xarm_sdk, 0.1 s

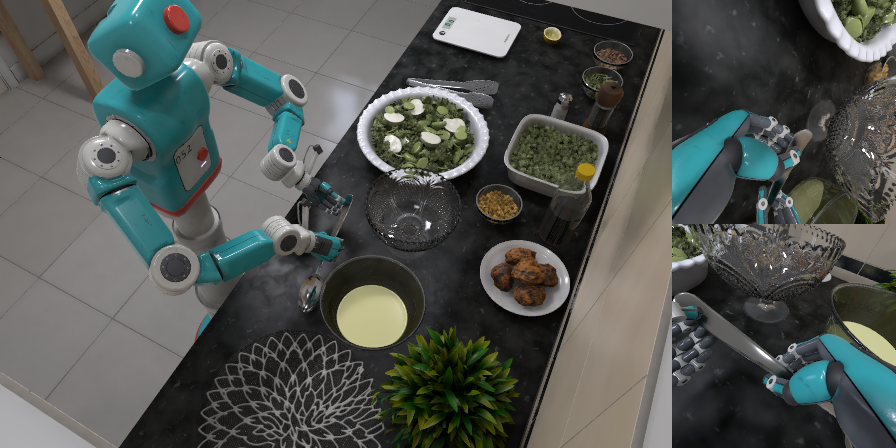R 371 41 962, -17 59 -79, 99 10 -14, 0, tips 11 21 82, 14 29 78, 3 29 77, -8 29 75, -18 46 72. L 355 119 994, 99 -13 -7, 1 -38 92, 7, tips 11 -25 80, 14 -40 82, 3 -44 82, -8 -45 81, -18 -46 72. Camera 719 -502 1936, -31 49 -82, 88 48 -4
right.set_servo_cartesian([371.1, 41.4, 962.2, -170.1, -36.9, 89.9])
right.set_gripper_position(0)
right.move_thumb(10.9, 21.2, 81.8)
right.move_index(13.7, 28.6, 77.6)
right.move_middle(3.3, 28.9, 76.5)
right.move_ring(-7.6, 29.4, 74.7)
right.move_little(-17.9, 46.2, 72.0)
left.set_servo_cartesian([355.0, 118.8, 994.3, 94.2, -22.0, 81.0])
left.set_gripper_position(90)
left.move_thumb(10.5, -25.4, 80.1)
left.move_index(13.9, -40.4, 82.0)
left.move_middle(2.7, -43.5, 82.1)
left.move_ring(-8.2, -44.7, 80.5)
left.move_little(-17.8, -46.2, 72.0)

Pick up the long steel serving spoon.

right.set_servo_cartesian([370.9, 41.2, 962.3, -170.1, -36.9, 89.9])
right.move_thumb(11.0, 22.0, 81.6)
right.move_index(13.6, 28.7, 78.1)
right.move_middle(3.3, 29.0, 76.6)
right.move_ring(-7.6, 29.2, 74.7)
right.move_little(-17.8, 46.1, 72.0)
left.set_servo_cartesian([360.4, 118.8, 993.4, 94.0, -22.3, 80.6])
left.set_gripper_position(227)
left.move_thumb(10.0, -17.3, 81.9)
left.move_index(13.9, -43.7, 82.8)
left.move_middle(2.7, -44.6, 82.8)
left.move_ring(-8.2, -44.6, 80.6)
left.move_little(-17.7, -46.2, 72.0)
